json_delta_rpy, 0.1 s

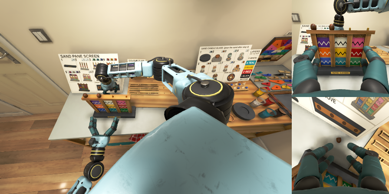R 577 -215 107, 24 -8 -97, -29 -96 0, 33, tips 18 -24 131, 19 25 131, -19 24 131, -19 -25 131. L 398 -54 149, 65 -75 8, -75 -66 0, 110, tips 19 63 131, 19 -63 131, -19 -63 131, -19 63 131. Base. Head -49 55. Camera 101 -54 659, 37 -43 -82, -75 -66 0

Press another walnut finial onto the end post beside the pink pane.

{"right": {"position": {"x": 4.9, "y": -0.1, "z": -7.8}, "rotation": {"roll": -0.2, "pitch": -1.5, "yaw": 1.8}}}
